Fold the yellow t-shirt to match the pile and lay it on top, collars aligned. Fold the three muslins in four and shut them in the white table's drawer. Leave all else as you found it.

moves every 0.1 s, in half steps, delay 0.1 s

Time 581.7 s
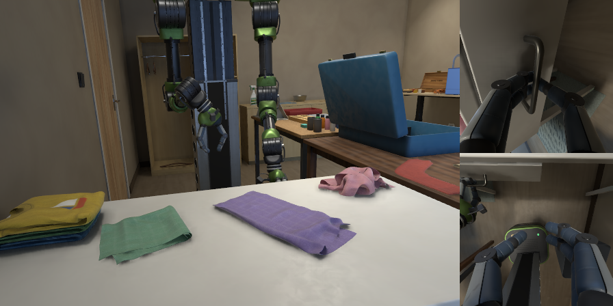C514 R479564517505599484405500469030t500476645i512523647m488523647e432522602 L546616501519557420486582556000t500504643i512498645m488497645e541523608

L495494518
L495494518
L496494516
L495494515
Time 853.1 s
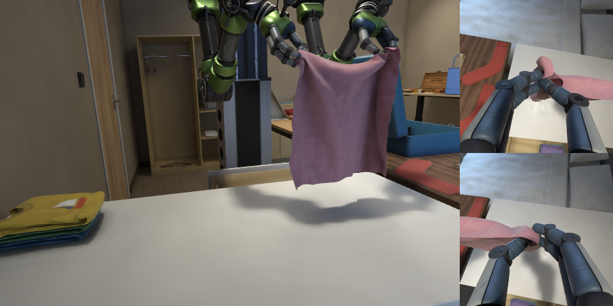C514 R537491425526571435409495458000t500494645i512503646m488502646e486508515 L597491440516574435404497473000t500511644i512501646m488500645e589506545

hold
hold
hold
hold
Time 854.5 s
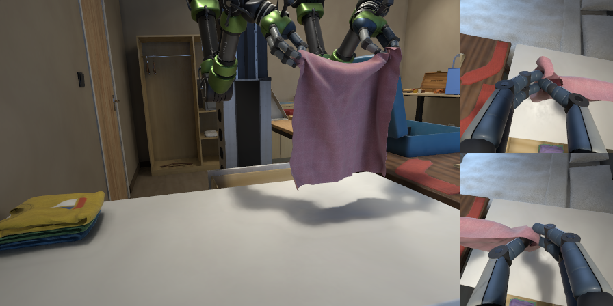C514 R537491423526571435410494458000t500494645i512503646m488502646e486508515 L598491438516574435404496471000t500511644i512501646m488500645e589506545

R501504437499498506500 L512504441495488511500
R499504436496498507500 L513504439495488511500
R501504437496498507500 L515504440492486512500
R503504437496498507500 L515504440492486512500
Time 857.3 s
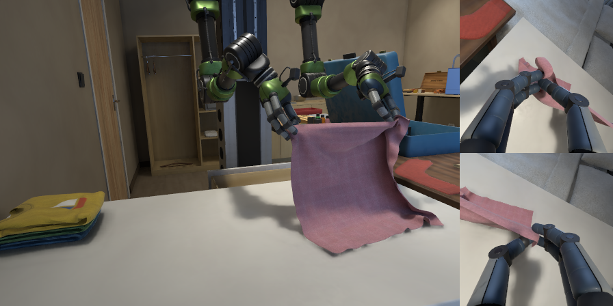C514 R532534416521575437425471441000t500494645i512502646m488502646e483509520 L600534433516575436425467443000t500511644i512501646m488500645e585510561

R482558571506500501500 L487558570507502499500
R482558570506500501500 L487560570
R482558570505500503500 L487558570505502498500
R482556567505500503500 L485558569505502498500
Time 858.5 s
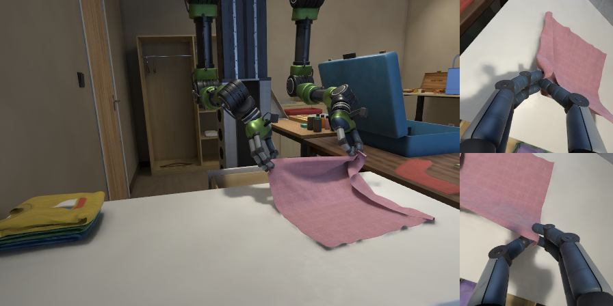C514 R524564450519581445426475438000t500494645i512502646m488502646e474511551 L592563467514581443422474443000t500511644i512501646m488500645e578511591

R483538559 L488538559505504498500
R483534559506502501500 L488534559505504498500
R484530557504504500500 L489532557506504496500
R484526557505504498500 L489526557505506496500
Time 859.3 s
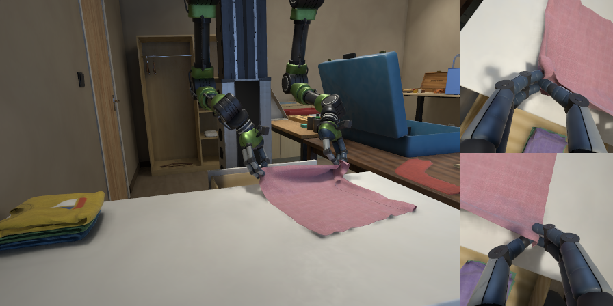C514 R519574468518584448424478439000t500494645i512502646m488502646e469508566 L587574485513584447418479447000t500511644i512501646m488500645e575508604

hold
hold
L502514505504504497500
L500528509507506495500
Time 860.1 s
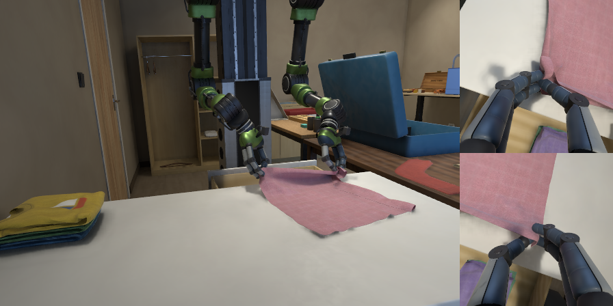C514 R519574469518584449424478439000t500494645i512502646m488502646e468508567 L587581487512586451415484451000t500511644i512501646m488500645e575508603

hold
L501500503501500498500
hold
hold
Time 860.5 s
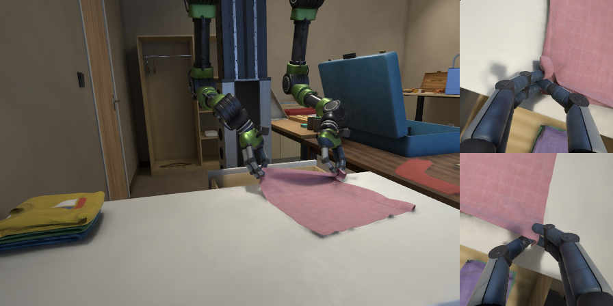C514 R519575469518584449424478439000t500494645i512502646m488502646e468508567 L587582487512587452414485451000t500511644i512501646m488500645e575509602

L503500504
hold
L499500502500500500500
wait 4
Lt500483491i500511493m500509494
Lt500495497i500496498m500495499
Lt500508501i500481501m500483502
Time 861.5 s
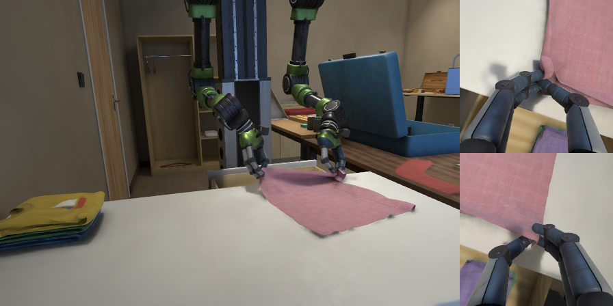C514 R519575468518584449424478439000t500494645i512502646m488502646e468508567 L587582487512587452414485451000t500511644i512501646m488500645e575509602

Lt500511502i500484501m500480502
Lt500512502i500482502m500484502
L499498502t500506501i500491501m500492501
hold
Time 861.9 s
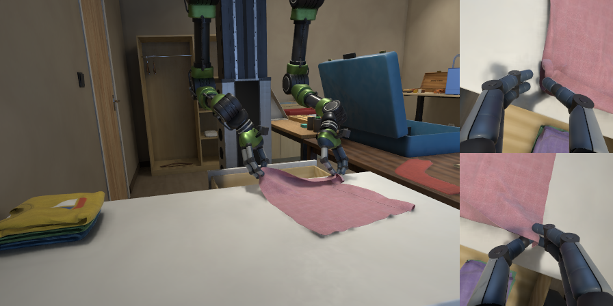C514 R519574468518584449424478439000t500494645i512502646m488502646e468508567 L587582487512587452414485451020t500520645i512484646m488481646e575509602

hold
hold
hold
hold
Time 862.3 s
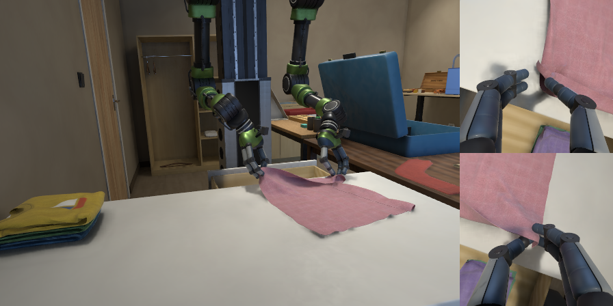C514 R519574469518584449424478439000t500494645i512502646m488502646e468508567 L587582487512587452414485451026t500522646i512480647m488479647e575509602

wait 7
L498500499
hold
hold
hold
hold
L503484517502504496500
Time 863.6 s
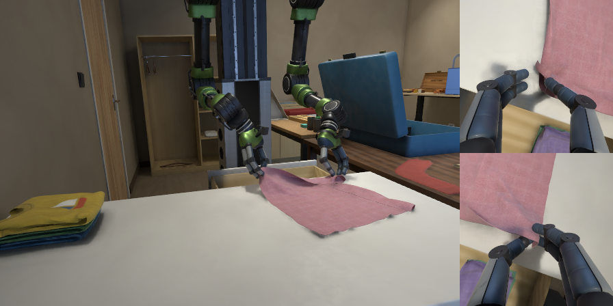C514 R519574469518584449424478439000t500494645i512502646m488502646e468508567 L587582487512587452414485451026t500522646i512480647m488479647e575509602

L503468529505508496500
L502458530509512496500
L501454521512514495500
L500454513515518497500
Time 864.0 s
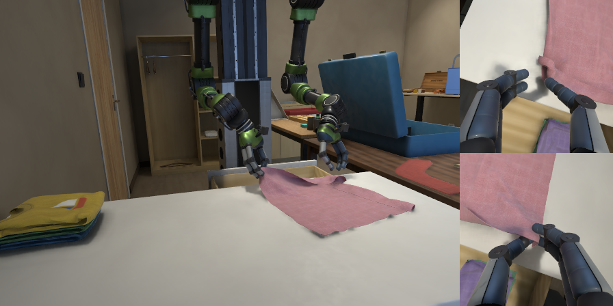C514 R519574469518584449424478439000t500494645i512502646m488502646e468508567 L587577491512588454411488455026t500522646i512480647m488479647e574508605

L499454506518518496500
L497456501520518497500
L494458499520518497500
L494470499514512498500
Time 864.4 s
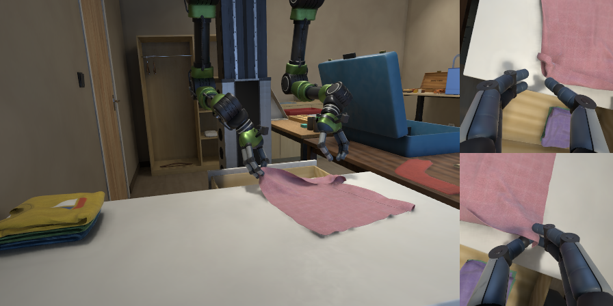C514 R519574469518584449424478439000t500494645i512502646m488502646e468508567 L586569492509592463407495464026t500522646i512480647m488479647e574508603

L497484501507506499500
hold
hold
L499500502
hold
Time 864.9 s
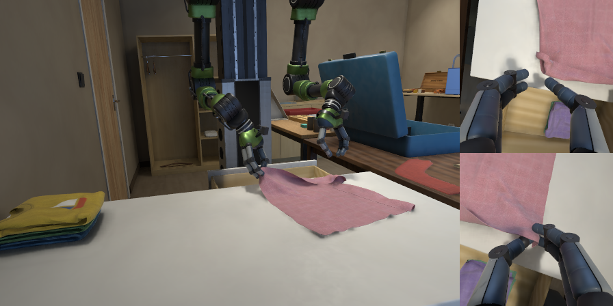C514 R519574469518584449424478439000t500494645i512502646m488502646e468508567 L586566492508594467405497468026t500522646i512480647m488479647e575509600

hold
L500500500502508496500t500497499i500502499m500503499
L499500497501518494500t500494498i500504498m500505498
L500500496502524492500t500498500i500501500m500502500
L501500494502526492500t500497499i500503499m500503499
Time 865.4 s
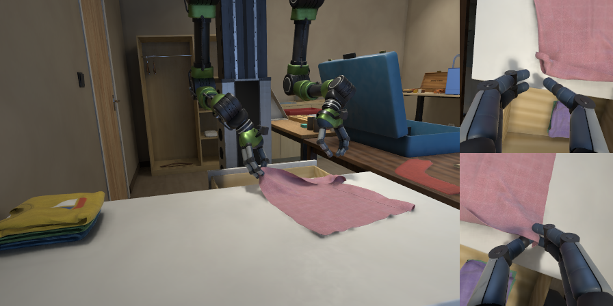C514 R519574469518584449424478439000t500494645i512502646m488502646e468508567 L586566492509594467403500474020t500518644i512482645m488482646e575509599

L502500492503528490500t500502501i500499501m500499501
L502500492503530490500
L501500494504532488500
L501502494504532488500m500499500
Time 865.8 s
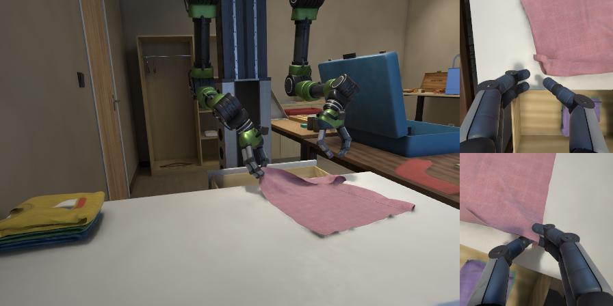C514 R519574469518584449424478439000t500494645i512502646m488502646e468508567 L586567490508594467401506492021t500520645i512481646m488482647e577510594

L501502494504532488500
L502502492504534488500
L502504492505536489500
L502504492505536489500
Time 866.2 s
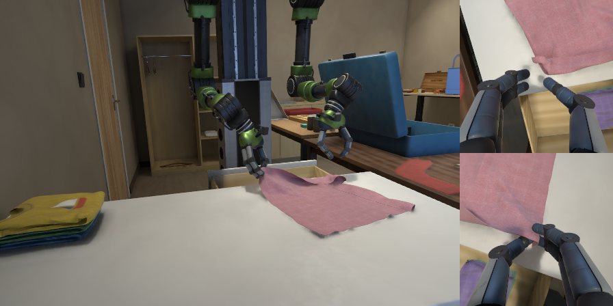C514 R519574469518584449424478439000t500494645i512502646m488502646e468508567 L587567489508594467402513513022t500520645i512481646m488481646e578511590

L502504492505536487500
L503506490505536487500
L501506489505538487500
L501506489504538488500
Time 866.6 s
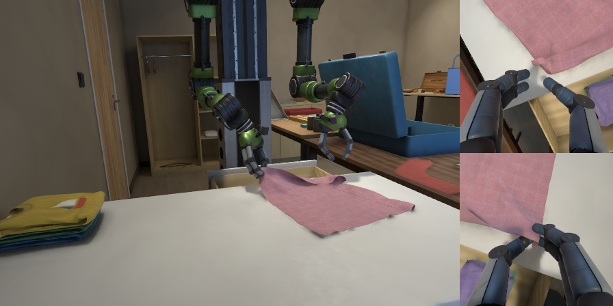C514 R519574469518584449424478439000t500494645i512502646m488502646e468508567 L587568487508594468408520535022t500520645i512481646m488481646e580512584

L500506491504538488500
L502506492505538487500
L502508492505536487500
L502508492505536487500
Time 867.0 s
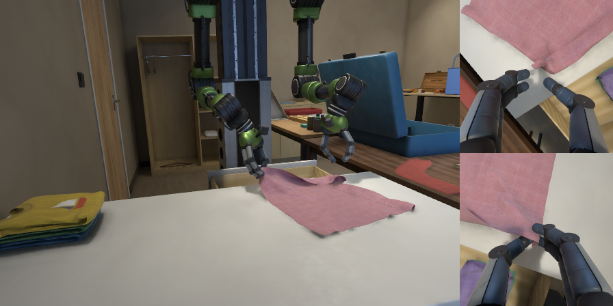C514 R519574469518584449424478439000t500494645i512502646m488502646e468508567 L587570485508595468421525556022t500520645i512481646m488481646e581512579

L500510491504536488500
L500512491504536488500
L500516491504534488500
L500518491505534489500
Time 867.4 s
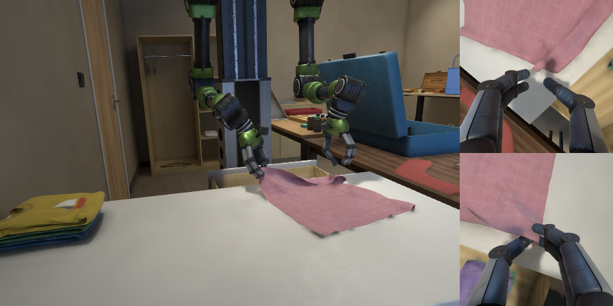C514 R519574469518584449424478439000t500494645i512502646m488502646e468508567 L588572483508595469438529573022t500520645i512481646m488481646e582512574

L502520492505532491500
L503520490505530491500
L502524492502524492500
L502528492501518494500
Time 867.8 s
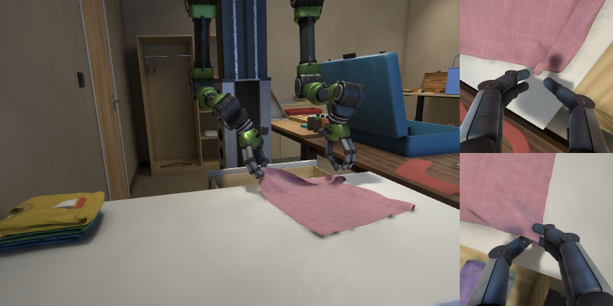C514 R519574468518584449424478439000t500494645i512502646m488502646e468508567 L588576481507595470455530584022t500520645i512481646m488481646e582512569

L502534492
L502536492
L501526494
hold
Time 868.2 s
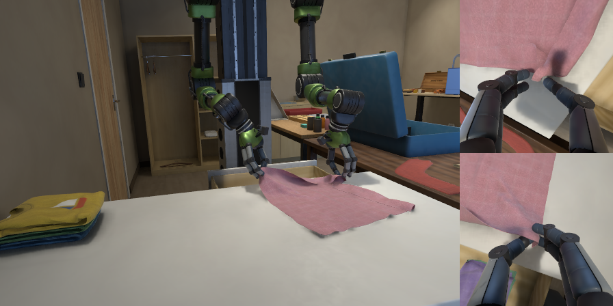C514 R519574469518584449424478439000t500494645i512502646m488502646e468508567 L588582480507595470461530587022t500520645i512481646m488481646e582511566

hold
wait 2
L496500500t500495500i500504500m500505500
L492500498
Lt500495500i500505500m500505500
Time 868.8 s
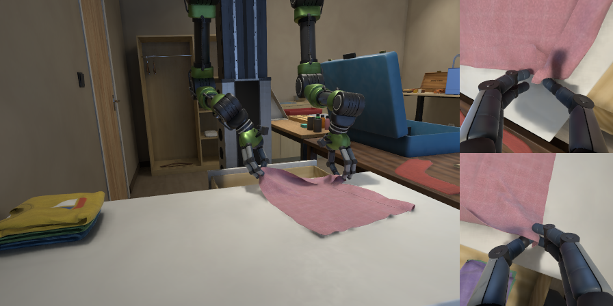C514 R519574469518584449424478439000t500494645i512502646m488502646e468508567 L588583479508595470461531587018t500518645i512483646m488483647e582511566

Lt500495500i500505500m500505500
Lt500495500i500505500m500505500
L498500504t500495500i500505500m500505500
Lt500495500i500505500m500505500
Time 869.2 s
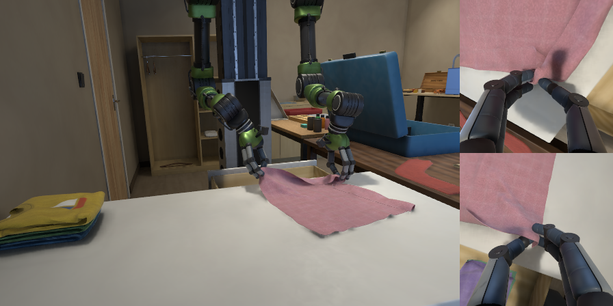C514 R519574469518584449424478439000t500494645i512502646m488502646e468508567 L587583479508595470461531587006t500512645i512488647m488489647e582511565

Lt500495500i500505500m500505500
Lt500495500i500505500m500505500
Lt500495500i500505500m500505500
Lt500494500i500506500m500506500
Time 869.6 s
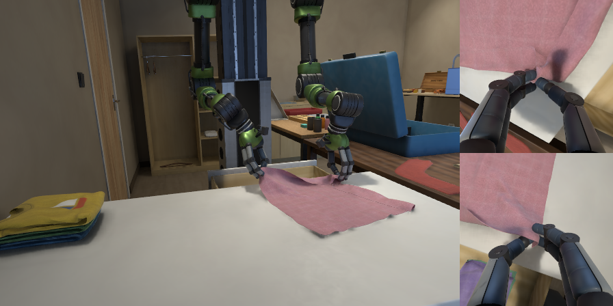C514 R519574469518584449424478439000t500494645i512502646m488502646e468508567 L587583479508595470461531587000t500507646i512493647m488494647e582511566

Li500507499
Lt500489495i500510496m500508497
Lt500479488i500518491m500515492
Lt500472482i500524487m500521488
Lt500474483m500519489
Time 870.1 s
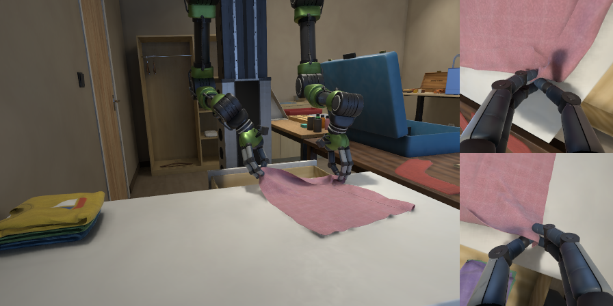C514 R519574469518584449424478439000t500494645i512502646m488502646e468508567 L587583479508595470461531587000t500505646i512494648m488498647e582511566

hold
Lt500475485
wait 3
R500494500 L504482506495494502500
R500486500498500499500 L505466512489486503500
R500478496 L508454515487480504500
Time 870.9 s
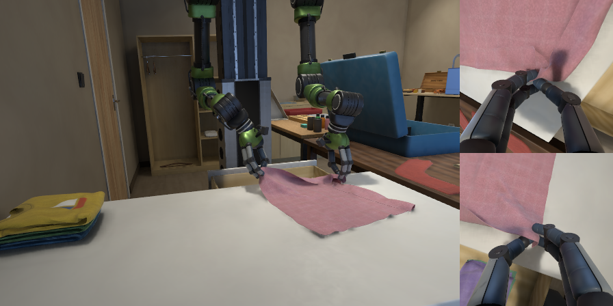C514 R519574468518584449424478439000t500494645i512502646m488502646e468508567 L588582479508595469459532585000t500503646i512494648m488500646e582511566

R500472496496500498500 L509448513484476505500
R502468492 L509442509484476505500
R502462487496500498500 L509438505483476507500
R504452479496500498500 L510432498482476509500
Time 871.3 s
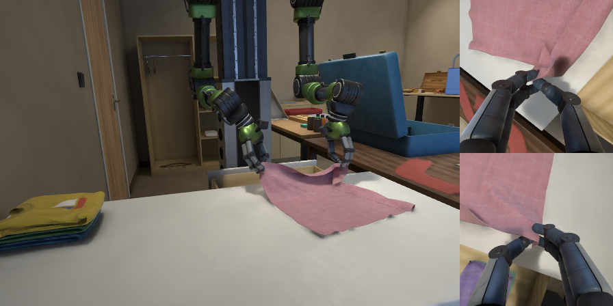C514 R519569467518583447424478439000t500494645i512502646m488502646e468508567 L589572481510591461446538575000t500503645i512494648m488500646e582512574

R505440473495500497500 L512424490479474510500
R507428465492502498500 L514418480478474509500
R507420459492502498500 L515414470478474509500
R510416454492500498500 L515414465479476510500
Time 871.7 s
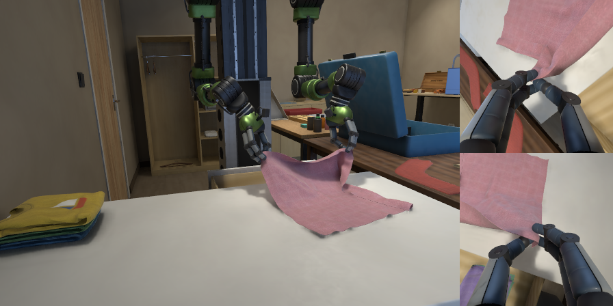C514 R520558462519581444423477440000t500494645i512502646m488502646e469509565 L592558478512587451433543561000t500503645i512494648m488500646e581512579

R509418451492500498500 L514414460479476510500
R511420447492500498500 L515416454482482509500
R513422444492500498500 L515420449484486505500
R515422440492500498500 L517422444487490504500
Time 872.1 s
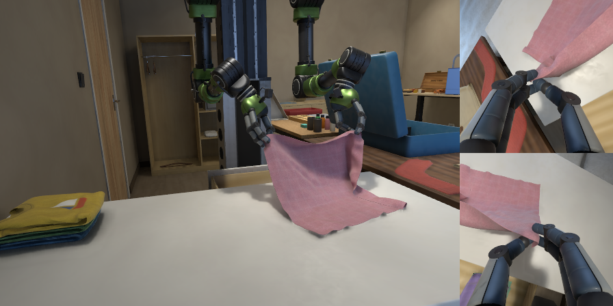C514 R522543452520578440423475441000t500494645i512502646m488502646e472510558 L594543470514581443423545546000t500503645i512494648m488500646e581512576

R514424438494500499500 L518424439487490504500
R515424436494500499500 L518426433487490504500
R515426431492500498500 L518428430487490504500
R518428430492500498500 L517430428487492504500
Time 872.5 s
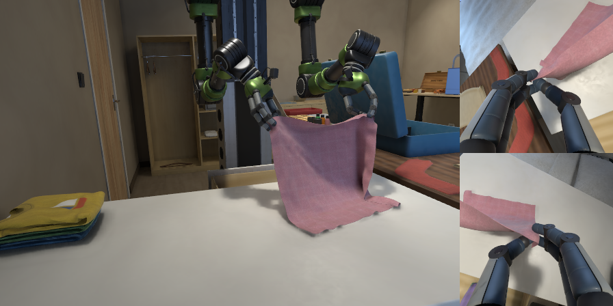C514 R525530440521575437423473442000t500494645i512502646m488502646e476512545 L598530459516577438420546537000t500503645i512494648m488500646e584511566

R518432430492500498500 L518432430487492504500
R518434430494500499500 L518434430488492505500
R516438429495502497500 L518438430489494503500
R516440429495502497500 L518440430490496502500
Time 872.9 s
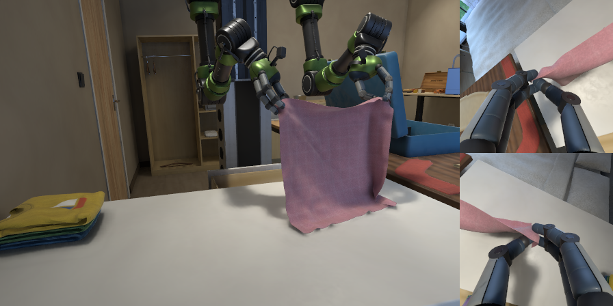C514 R528518427522572434422472444000t500494645i512502646m488502646e480511530 L601518445517572433416546529000t500503645i512494648m488500646e587509554

R517444432494500499500 L517444432491498500500
R517446432494500499500 L517446432
R516448434 L516448434494498499500
R516452434496500498500 L516452434493498501500
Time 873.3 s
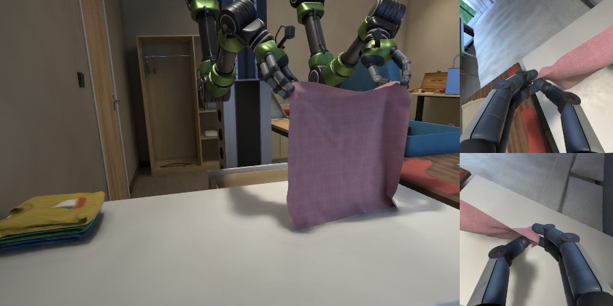C514 R531508414522570432422471445000t500494645i512502646m488502646e484508516 L604508432517570430416547526000t500503645i512494648m488500646e590504541

R515454436495500497500 L515456436491498500500
R516458438 L516458438
R515460440496500500500 L515460440494500499500
R514462442496500500500 L513462444494500499500
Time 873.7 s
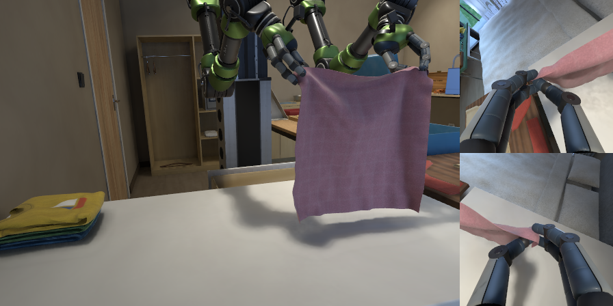C514 R534500402523568431422471445000t500494645i512502646m488502646e487503504 L607500420518567428416548524000t500503645i512494648m488500646e593499531

R513468448 L513468448
R508478466496500498500 L508478466496498500500
hold
L500496500
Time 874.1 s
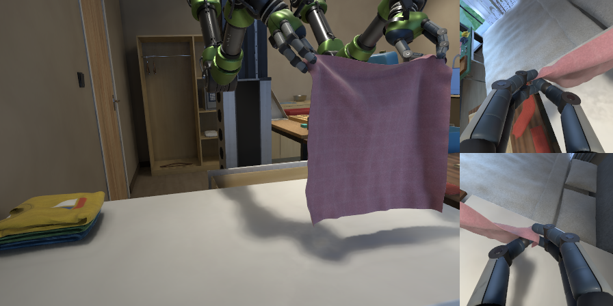C514 R537496393523567429422470446000t500494645i512502646m488502646e490498495 L609495412519565426416549522000t500503645i512494648m488500646e595493523

hold
hold
hold
hold
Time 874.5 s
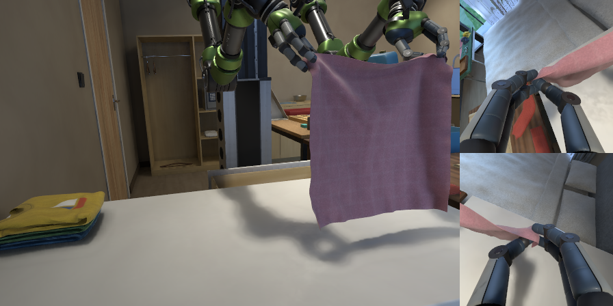C514 R536495394523567429421470446000t500494645i512502646m488502646e490498495 L609495412519564426416549521000t500503645i512494648m488500646e595493523

hold
hold
hold
hold
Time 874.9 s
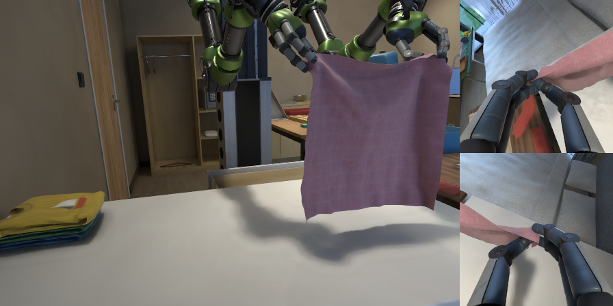C514 R537495393523567429422470446000t500494645i512502646m488502646e490498495 L609495411519564426416549521000t500503645i512494648m488500646e595493523

hold
hold
L500498504
hold
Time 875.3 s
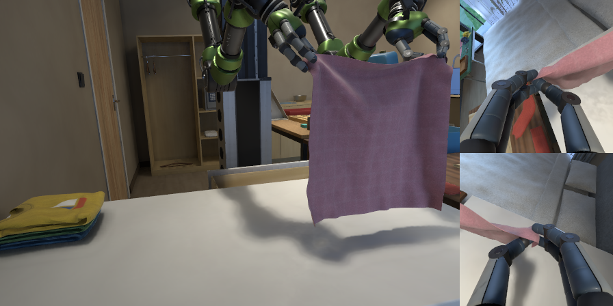C514 R537495394523567429422470446000t500494645i512502646m488502646e490498495 L609495412519564426416549521000t500503645i512494648m488500646e595493523

hold
hold
hold
hold
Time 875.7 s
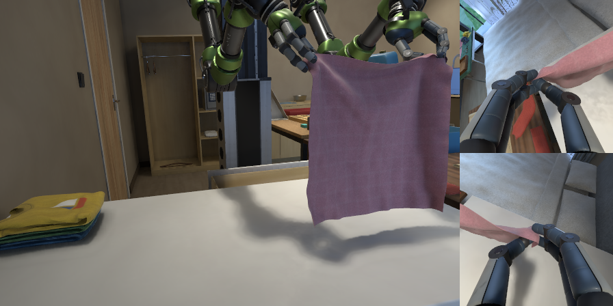C514 R537495394523567429422470446000t500494645i512502646m488502646e490498495 L609495412519564426416549521000t500503645i512494648m488500646e595493523

hold
hold
hold
hold
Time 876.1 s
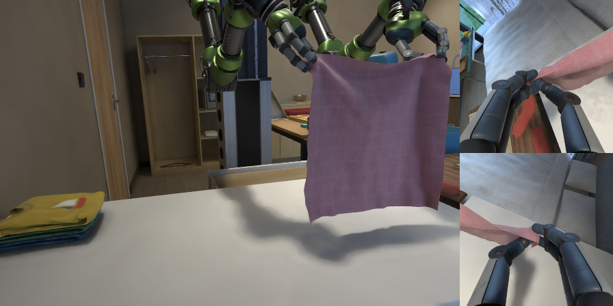C514 R537495393523567429422470446000t500494645i512502646m488502646e490498495 L609495412519564426416549521000t500503645i512494648m488500646e595493523

hold
hold
hold
hold
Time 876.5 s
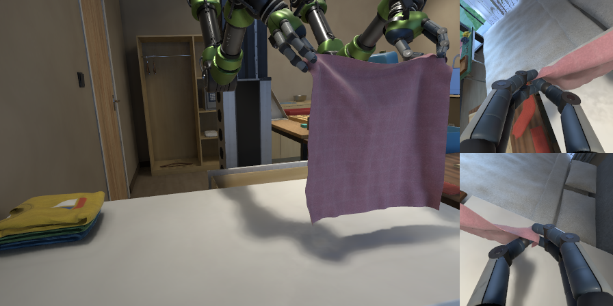C514 R537495394523567429422470446000t500494645i512502646m488502646e490498495 L609495412519564426416549521000t500503645i512494648m488500646e595493523

hold
R507500470499500502500 L507500472
R512502437 L517502446
R515506418496498503500 L520504430
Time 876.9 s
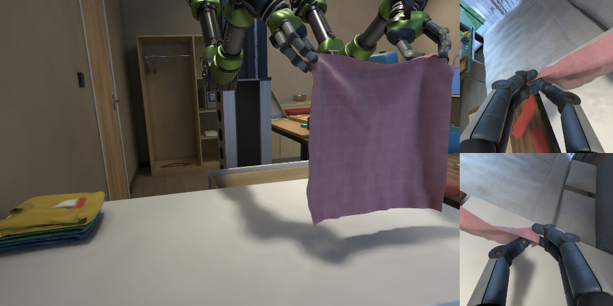C514 R537495391523567429422469446000t500494645i512502646m488502646e490498494 L610495409519564426416549521000t500503645i512494648m488500646e595492522

R512512419495498502500 L521510432
R510516436495498502500 L517514446
R508520454495498502500 L512518463499502502500
R502530479 L506528483
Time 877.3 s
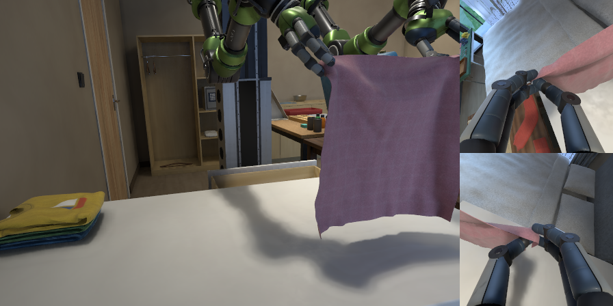C514 R540498376523565428423467446000t500494645i512502646m488502647e492491485 L614498397519565426416549522000t500503645i512494648m488500646e598485514

R499542497 L502540501
R496560516501500503500 L496558516502500501500
R494568529 L493566528
R490560546504500502500 L488560546504500500500
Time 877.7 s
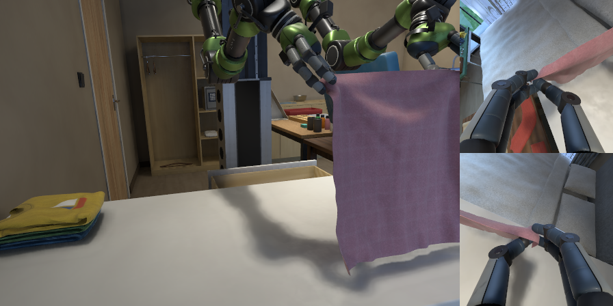C514 R539507376522565428423466445000t500494645i512502646m488502647e492492485 L614506397518565426415548522000t500503645i512494648m488500646e598485514

R484546562504500500500 L485548564504500500500
R481536578504500500500 L481536580506500501500
R478534587506500501500 L480532588
R480536588506500501500 L478534587506500501500
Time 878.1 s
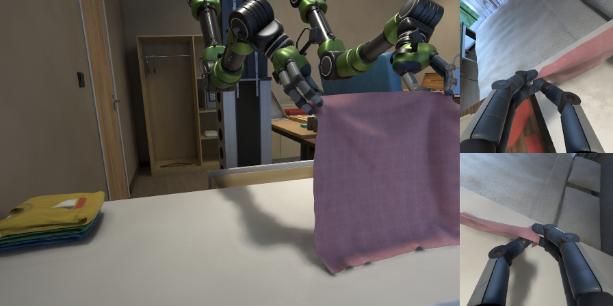C514 R537516387522567429424467445000t500494645i512502646m488502647e490498495 L611515408517567428415547524000t500503645i512494648m488500646e596493523

R481540585508500502500 L480540584508500502500
R481546580508500502500 L481546578508500502500
R481550578508500502500 L481550578508500502500
R481552578507500504500 L481552578508500502500
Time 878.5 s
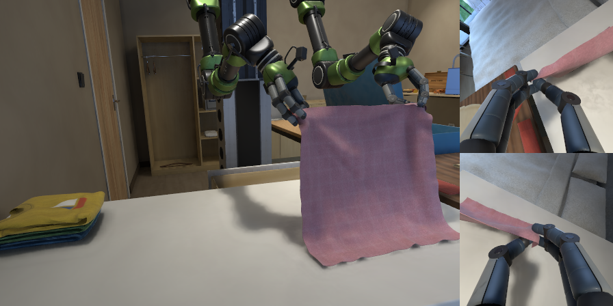C514 R533523402521571433424469443000t500494645i512502646m488502647e486505507 L607522423517571431415545526000t500503645i512494648m488500646e592501535

R481552578505500503500 L481554578508500502500
R481556576506500501500 L481556576505500503500
R482558574506500501500 L482558574505500503500
R482562571506500501500 L483562572505500503500
